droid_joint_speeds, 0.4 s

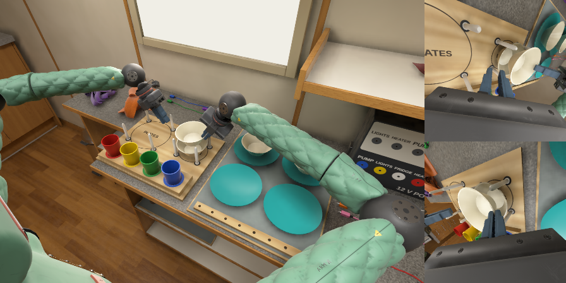R joints 92 36 -86 108 -77 64 -110, 725 45 130, 0 52 -85, 0 -85 -52, 3. L joints 104 61 -100 111 -60 65 -137, 723 238 137, 0 -54 -84, 0 -84 54, 15. Torso joints 509. Base. Camera 137 -334 765, 62 37 -69, 49 -87 -3

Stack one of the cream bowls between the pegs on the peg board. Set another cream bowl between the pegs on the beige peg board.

[-0.02, 0.00, -0.01, 0.01, -0.02, -0.02, 0.00, 1.00, 0.00, 0.01, 0.00, 0.00, 0.00, 0.00, 0.00, 0.87, 0.000, 0.000, 0.000, 0.000]
